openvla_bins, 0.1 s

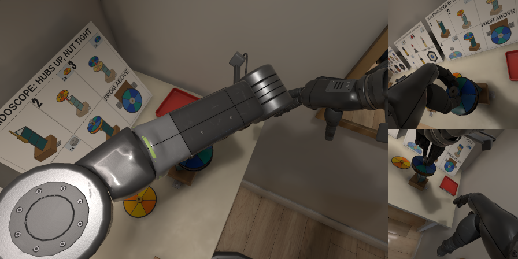R 239 -14 517, 1 49 87, -83 -49 28, 96, tips 15 -12 123, 23 106 124, 6 106 125, -10 41 66, -22 39 60. L 0 33 539, 0 48 88, 100 -6 3, 21, tips 15 -30 124, 24 -65 125, 6 -67 126, -10 -43 56, -22 -42 51. Base. Camera 691, -1 -49 -87

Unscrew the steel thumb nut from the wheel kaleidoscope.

128 128 128 128 128 128 255 128 128 128 128 128 128 128 128 128 128 128 128 128 128 128 128 128 128 128 148 165 66 128 129 128 128 128 128 128 128 128 128 128 128 128 128 128 128 128 128
